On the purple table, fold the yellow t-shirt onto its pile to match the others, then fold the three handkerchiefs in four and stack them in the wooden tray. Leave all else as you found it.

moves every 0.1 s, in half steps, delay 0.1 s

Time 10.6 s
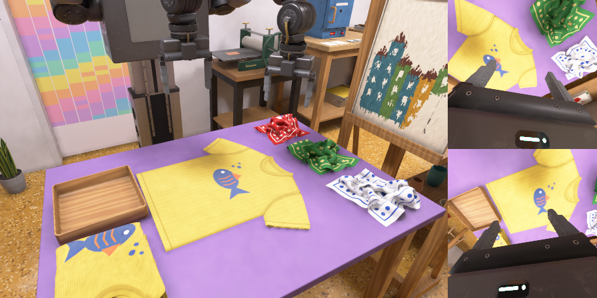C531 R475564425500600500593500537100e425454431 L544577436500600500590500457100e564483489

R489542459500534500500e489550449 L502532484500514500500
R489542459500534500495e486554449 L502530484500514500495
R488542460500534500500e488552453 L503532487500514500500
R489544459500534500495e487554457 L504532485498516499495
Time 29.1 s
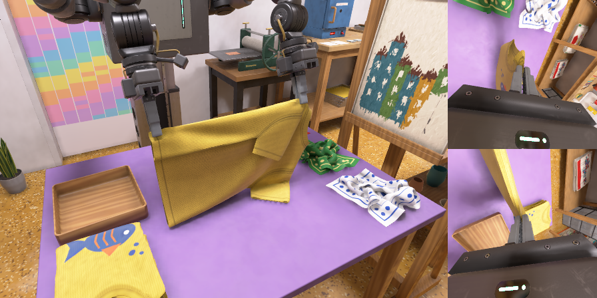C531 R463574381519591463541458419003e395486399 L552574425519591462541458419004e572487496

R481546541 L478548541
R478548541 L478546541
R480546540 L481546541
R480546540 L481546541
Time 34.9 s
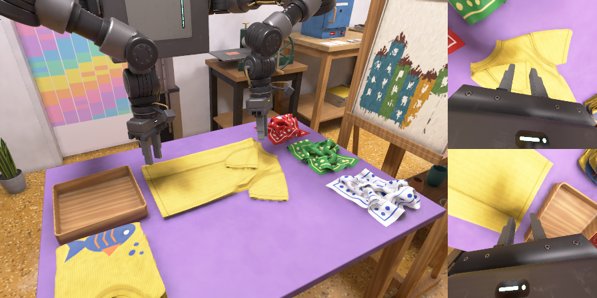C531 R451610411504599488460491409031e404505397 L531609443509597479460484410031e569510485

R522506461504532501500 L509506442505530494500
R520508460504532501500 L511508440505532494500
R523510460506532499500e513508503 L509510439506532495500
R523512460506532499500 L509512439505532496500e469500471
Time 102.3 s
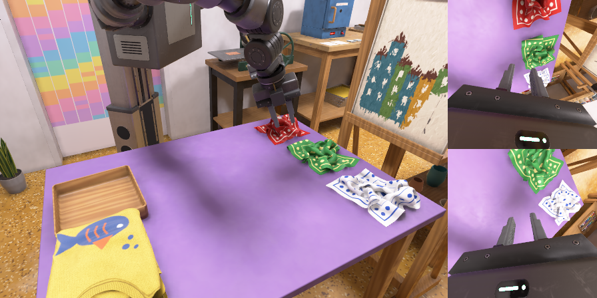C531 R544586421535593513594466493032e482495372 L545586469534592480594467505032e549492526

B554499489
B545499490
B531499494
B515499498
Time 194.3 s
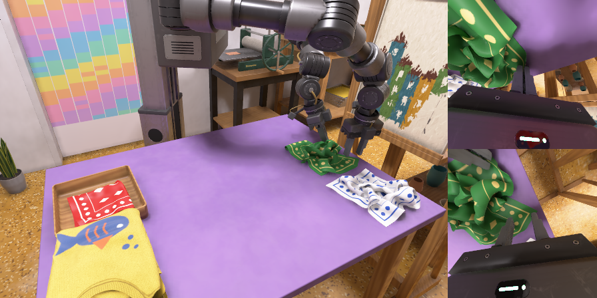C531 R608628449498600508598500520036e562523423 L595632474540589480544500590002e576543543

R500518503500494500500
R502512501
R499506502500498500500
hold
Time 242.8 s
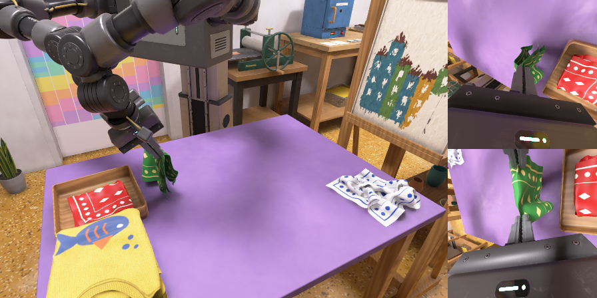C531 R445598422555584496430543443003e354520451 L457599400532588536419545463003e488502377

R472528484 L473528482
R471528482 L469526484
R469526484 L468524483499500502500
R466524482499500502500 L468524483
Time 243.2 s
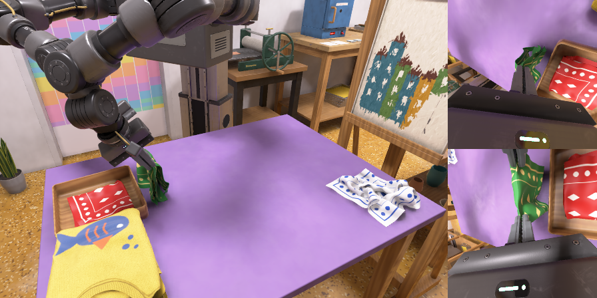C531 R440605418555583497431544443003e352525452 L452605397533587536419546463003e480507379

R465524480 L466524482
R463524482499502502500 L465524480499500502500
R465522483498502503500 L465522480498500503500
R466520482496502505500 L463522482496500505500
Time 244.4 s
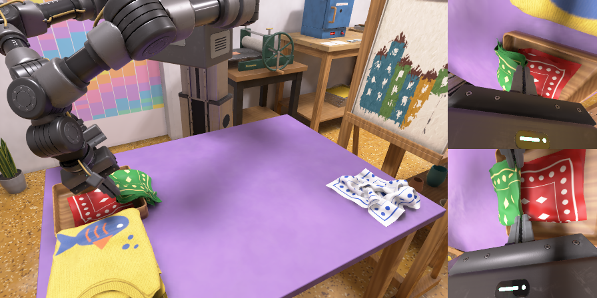C531 R417618406547588487424532443003e347529456 L429618384523592530416534459003e460519388

R462518481493504510500 L463518482493498510500
R465518480494504511500 L465518480491498511500
R465518480494506511500 L463518479491498511500
R465518480493506510500 L465518480491498511500
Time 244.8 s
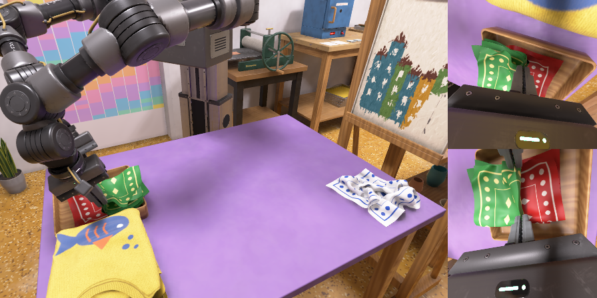C531 R410621402541590483421526444003e347529456 L423621380517595526414527456003e458522390

R465518480493504510500 L465518480491498511500
R465516480493504510500 L465518480491498511500
R469514484494504511500 L468516483493500510500
R473512486495504509500e502496497 L474512485494500508500
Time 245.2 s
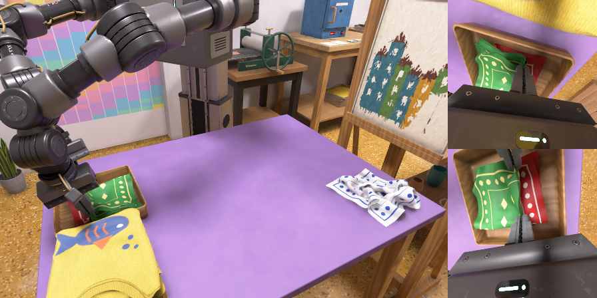C531 R403625398535591477418518446003e347530457 L415625376510597521413519454003e455525392

R480510490495504506500e502496497 L481508488497498508500
R486506492e501498498 L486506492498498506500
hold
L496502499
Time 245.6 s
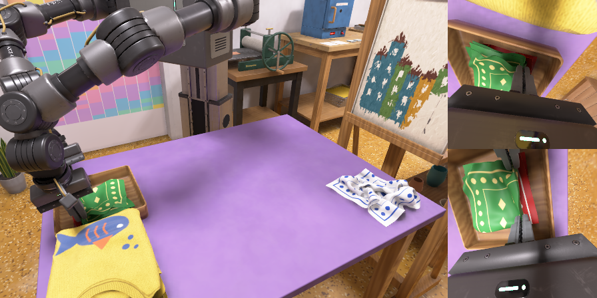C531 R399627396531592474416513447003e347530457 L412627374505598519413514453003e454528393

R500500500
L500500500
hold
hold
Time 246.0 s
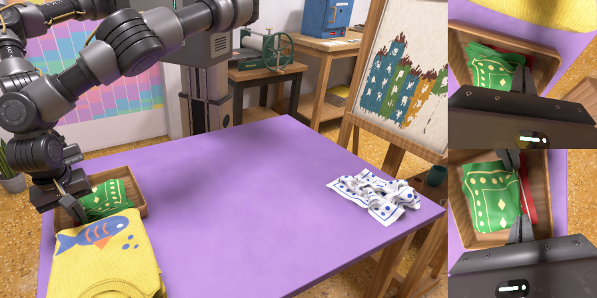C531 R399627396531592474416513447003e347530457 L412627374505598519413514453003e454528394

R500500500502500501519 L500500500500500500519
hold
hold
hold
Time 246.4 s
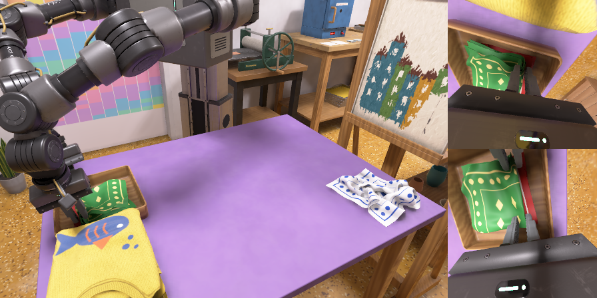C531 R399627396530592475416513447022e347530456 L412627374506598519413514453019e453528394

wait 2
R499490502499500502500 L498490499499500502500
R496478502 L498480496
R493466502500500503500 L498466493498500503500
R493458502502502504500 L499458494498500503500
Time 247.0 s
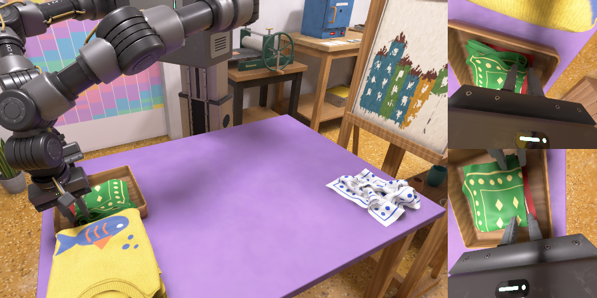C531 R399625396530592475416512447022e347528456 L411625373505598519413513453022e454527393

R494450505502502507500 L502448491496500505500
R495444509501502508500 L506444492496500505500
R499444514503504512500 L513444490494500505500
R507446520505506514500 L520448493492502507500
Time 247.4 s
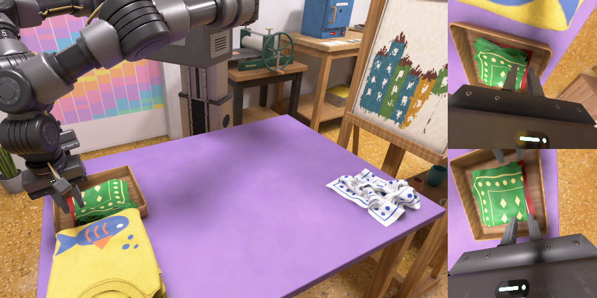C531 R397615397525593475415509448022e345520456 L411615372502599516412509453022e460518388

R517450523507506513500 L530448493492502507500
R525452529507506513500 L540450493492502507500
R534454534506504515500 L549454495492502507500
R538456539506504515500 L555458497492502507500
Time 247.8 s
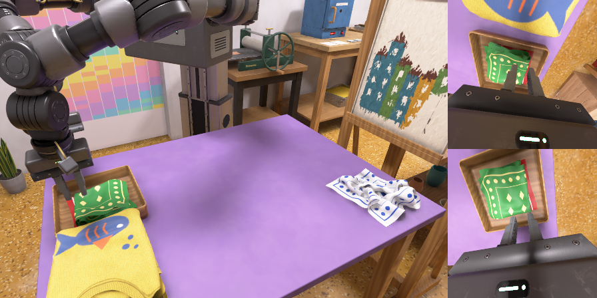C531 R400605402515596478412503452022e348510454 L417605370497599510412502453022e472508382

R538466539506504512500 L553464500494502505500
R536474535504504511500 L548472499494502505500
R528480526504504508500 L538480499
R520488520504502505500 L527488501498500503500
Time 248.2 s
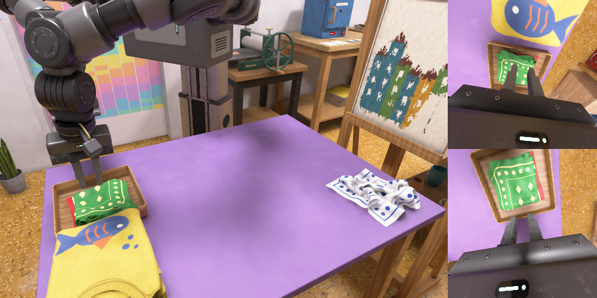C531 R408597410506598480411496455022e356502451 L428597370493600504411496455022e488502377

R510494510 L516494502
R504498505
hold
hold
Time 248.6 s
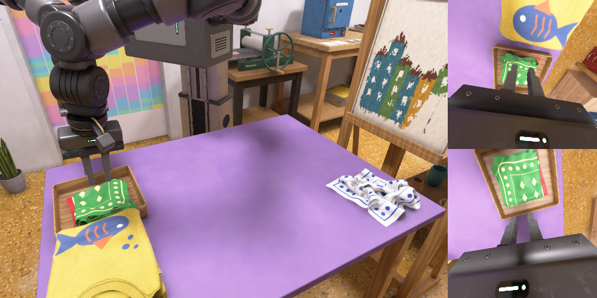C531 R410595412503598482411495455022e359500450 L432595370491600503411494455022e493501376

hold
hold
L501502498
hold
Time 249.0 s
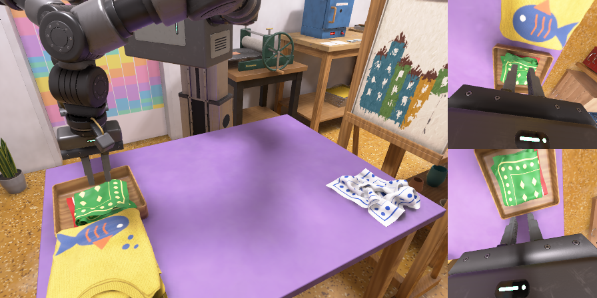C531 R410595412503598482411495455022e359500450 L432595370492600503411494455022e493501376

hold
hold
R500500500 B500500501
B500500506
B500500514
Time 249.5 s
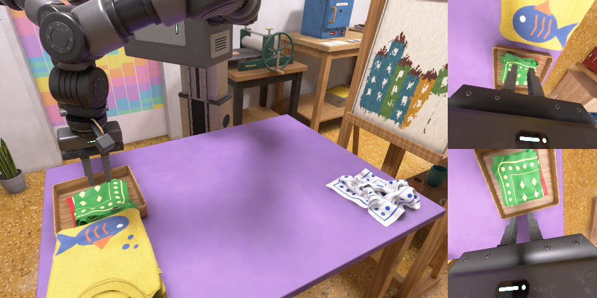C531 R410595412503598482411495455022e359500450 L432596370492600503411494455022e493501376

B500500523
L504500498 B500500531
B500500539
R503500500 B500500545
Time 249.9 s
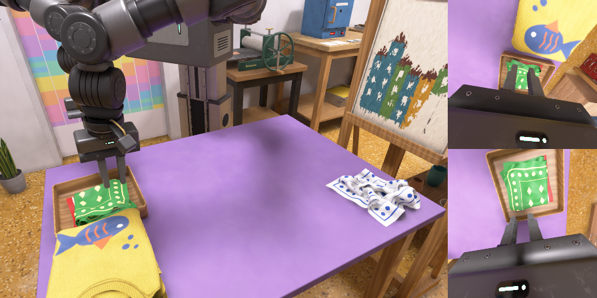C531 R418595409505598482414495449022e363500443 L443596368492600503415494448022e501501378

B500500551
L502498501 B500500558
R503498500 B500500563
B500500569
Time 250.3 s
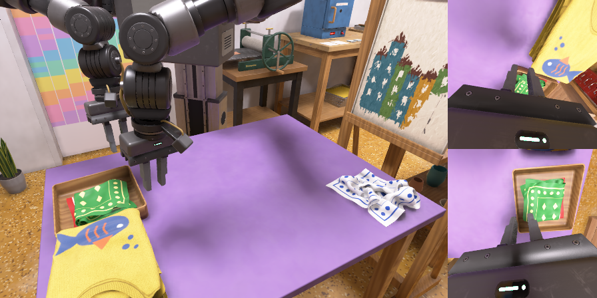C531 R435595403507598483423495436022e375500430 L466595366491600501424494436022e521501385

L503500500 B500500573
B500500577
B500500581
B500500585
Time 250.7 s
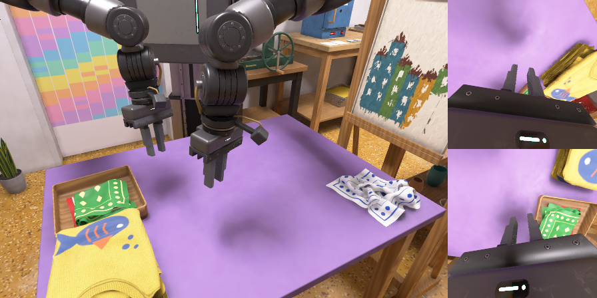C531 R460595399511598485438495421022e395500413 L499596370491600500439494421022e548501400

R502500501 B500500585
B500500587
B500500587
B500500587
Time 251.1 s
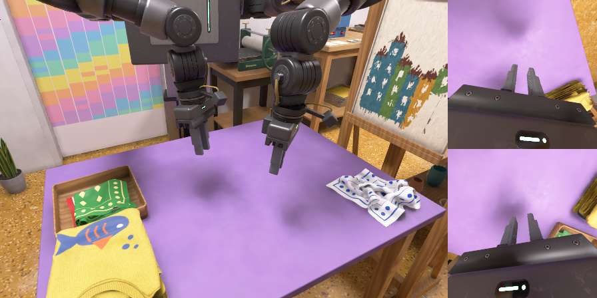C531 R490595402514598488460495409022e423500399 L534596383491600497461494408022e574501424

B500500586
B500500586
B500500583
B500500579
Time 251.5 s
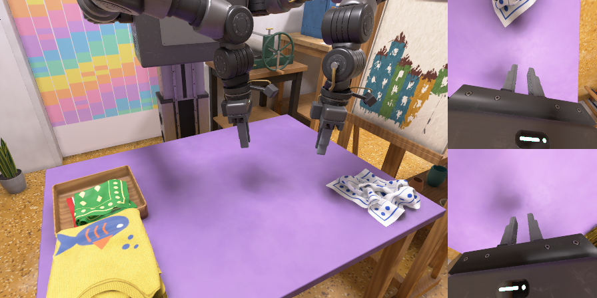C531 R517595412517598492484495401022e453500393 L565596405492600495485494401022e593501454

B500500576
B500500572
B500500566
B500500560
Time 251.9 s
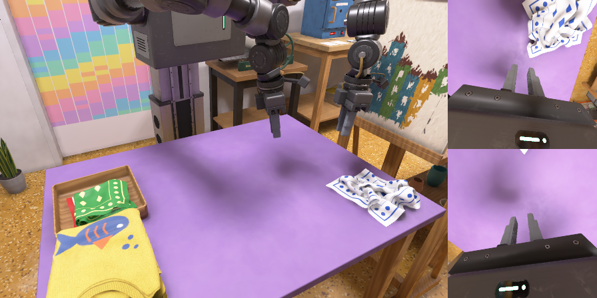C531 R541595428518598496508495400022e487500394 L588596432494600493509494401022e605501491

B500500555
R497500498 B500500549
B500500542
L497500498 B500500535
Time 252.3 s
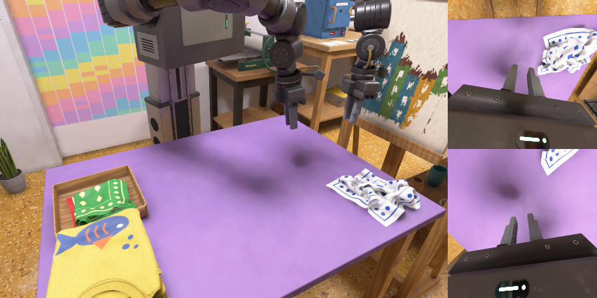C531 R551595438518598498521495402022e501500398 L598596449494600493521494403022e607501507

B500500528
B500500519
B500500512
R497500498 L497498498 B502500504
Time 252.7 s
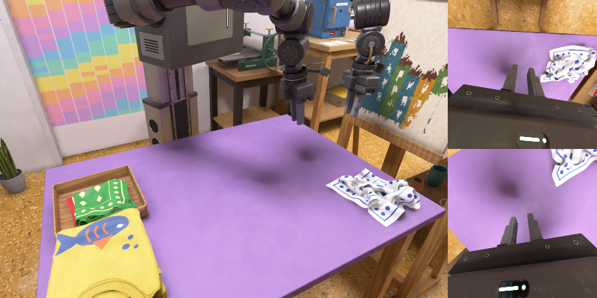C531 R557595445518598500528495404022e511500401 L603596459495600492529494404022e607501519

B512500501
L500500497 B525500499
B534500500
B532500499
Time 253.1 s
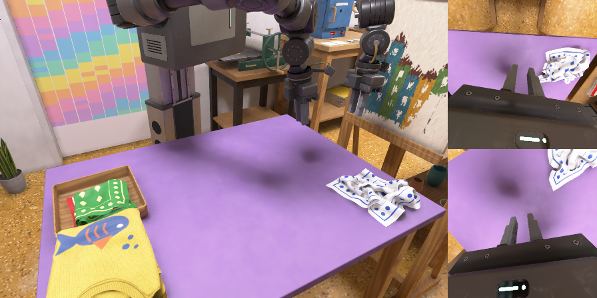C531 R561595441519598500528494404022e515500398 L607595455496600492529493405022e611501517

R505502496 B521500500
hold
hold
hold
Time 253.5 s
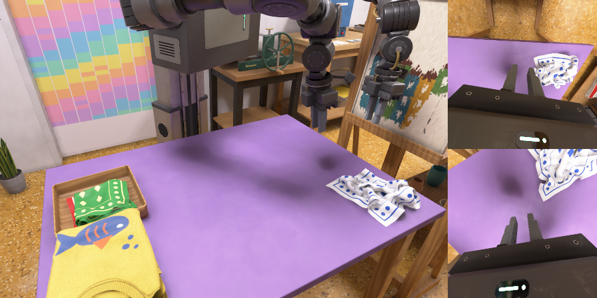C531 R570596434518598501528496404022e522500392 L615597448494600493529495404022e618501511

hold
hold
hold
hold
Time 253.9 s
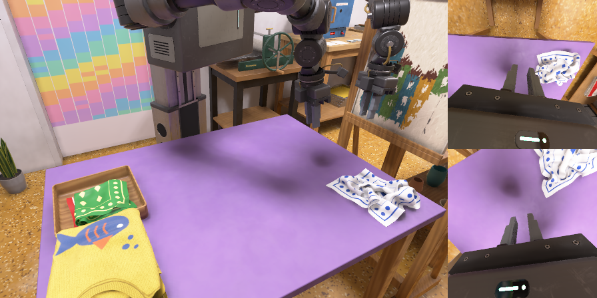C531 R567595437519598500528494404022e522500392 L613595451496600492529494405022e618501512

hold
hold
hold
R503506492500496500500 L500506493500496500500
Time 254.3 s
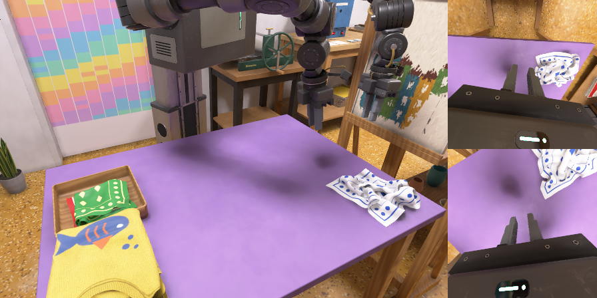C531 R567595436519598500528495404022e522500392 L613595450495600492529494405022e618501511

R511516479503492500503 L505516481503492500503
R516524467503490500500 L502524471503488500500
R515528461504486498504 L500526464504482498500
R517536452504480498500 L498532456504478498500
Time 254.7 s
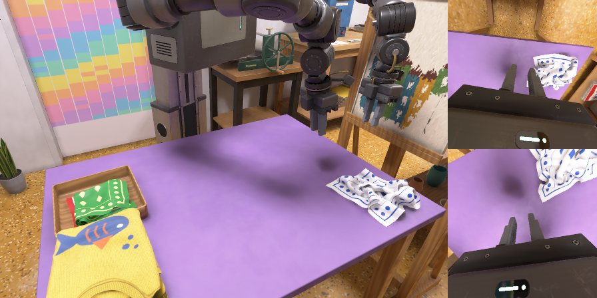C531 R570599431518598502534496406026e521502390 L614599446496600493535495407025e617503508

R523542444505476496500 L499538449505474496504
R527544438505476496500 L501544446505472496500
R527544438505476496504 L501544446505472496500
R523540444505478496500 L501538453504476498500
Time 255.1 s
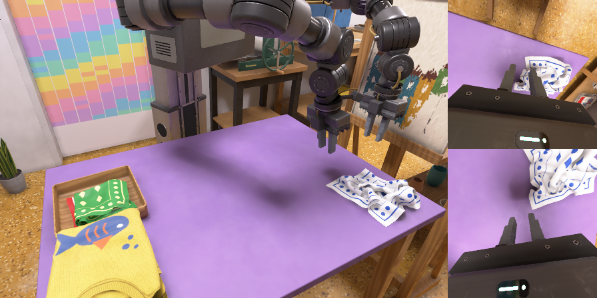C531 R575607420519598509549499413030e517509384 L614607436498600497552498415029e611510495

R517532458504482495500 L500530460504480498500
R513522470502488497500 L499522472502486497500
R510514477501492498500 L499516479501490498503
R505508486500494500500
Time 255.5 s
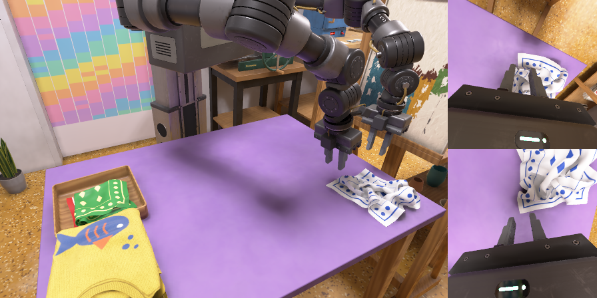C531 R578613412520597514559500419030e515514382 L614613428500600500563500422029e603517484

hold
L500500500
hold
hold
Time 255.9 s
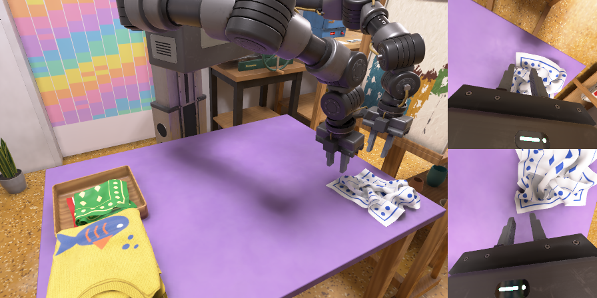C531 R579614410519597514560500420030e515515382 L614614427500600500564500423032e601518482

hold
hold
R502506501 L502506501500498500500
R503512502 L502512501500496500500
R505522504 L502522501500496500500
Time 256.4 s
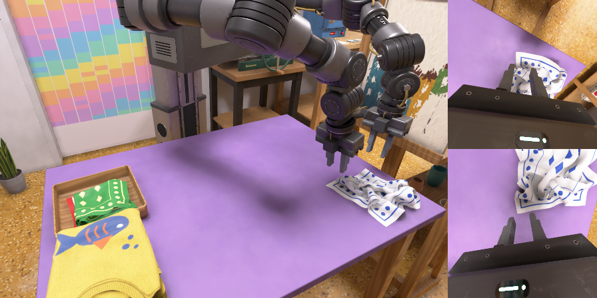C531 R579615410519597514560500420030e515515382 L614614427500600500564500423032e601519482

R506528505 L502528501500494500500
R506534505 L502538501501494498500
R509540505499502502500 L502542501501492498500
R509544505 L500544500500492500500
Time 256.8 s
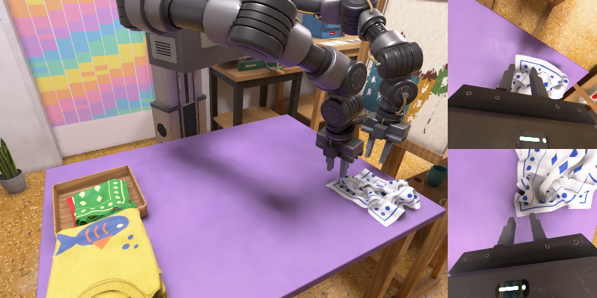C531 R580620411519597514560500420030e517520384 L614620427500600500567500426032e600523481

R509542505 L502544501500492500500
R508536506 L502540501498492499500
R506530505 L502534501498494499500
R505522504 L500524503500494500500
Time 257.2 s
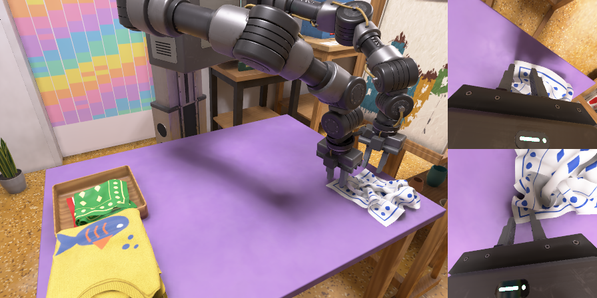C531 R582629412519597514560500420030e519527388 L615629427500600500571500430032e597531479

R503516502 L500516500
R502510501 L500508500
hold
hold
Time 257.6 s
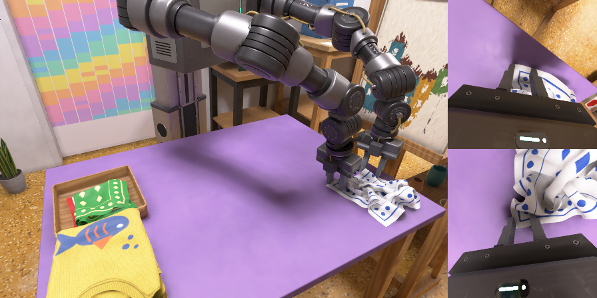C531 R583633413519597514560500420030e520530390 L615633428500600500573500432032e595534479

R500498500
L500500500
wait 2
R501498498
hold
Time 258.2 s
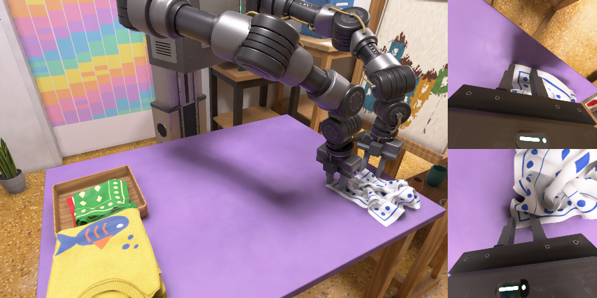C531 R583632413519597514560500420030e520530390 L615633428500600500573500432032e595534479

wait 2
R500502500 L500500500
R500504500 L500502500
R499506502 L500506500
R500504503 L500506500
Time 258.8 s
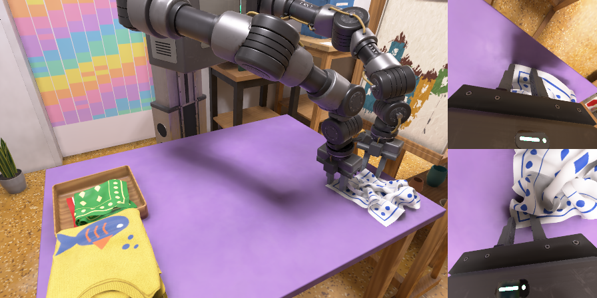C531 R583633413519597514560500420030e520530390 L615633428500600500573500432032e595534479

R502506501 L500506500
L500506500
L500506500
hold
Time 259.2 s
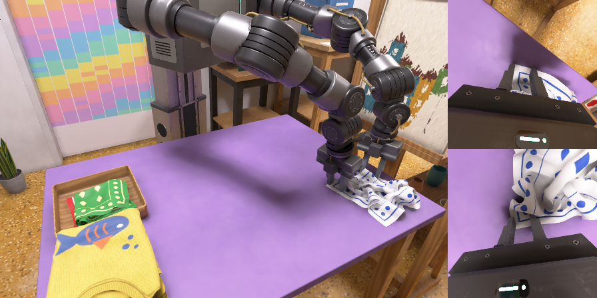C531 R583633413519597514560500420030e520530390 L615634428500600500573500432032e595535478

R500506500500500503496 L500508500500500500494
hold
R502508501 L501506498
hold
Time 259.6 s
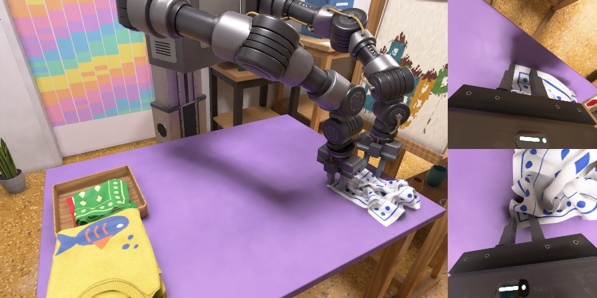C531 R583633413518597513559500420026e521530391 L615634428500600500573500432026e595535478

R500506500
hold
R500508500500500500496 L500506500500500500497
R501508498 L501506498
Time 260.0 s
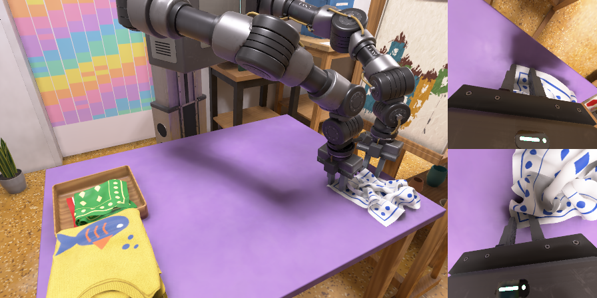C531 R583633413518597513559500420026e521530391 L615634428500600500573500432023e595535478

R501506498
hold
R501506498500500500495 L501508498502500501494
R501508498
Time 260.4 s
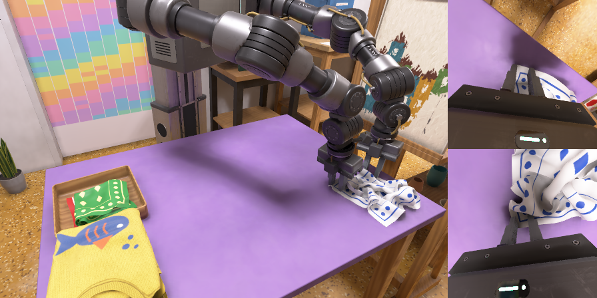C531 R584633412518597513559500420018e521530391 L615634427500600500573500432018e594535478

R501508498 L501506498
hold
R501506498502500501496 L503508500500500500496
hold
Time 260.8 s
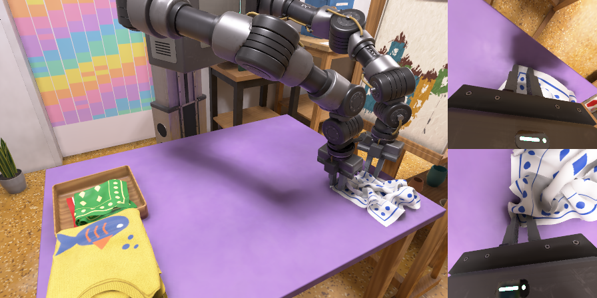C531 R584633412518597513559499420014e521530391 L615634427500600500573500432014e593536477

R501508498
L503506500
R501508498500498500494 L503506500500500500494
L501508498
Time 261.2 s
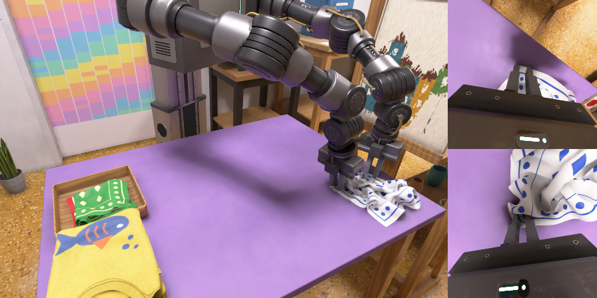C531 R584633412518597513559500420007e521530391 L615634427500600500573500432010e593536477

R500506500500500500497 L500508500500500500496
hold
R500508500
hold
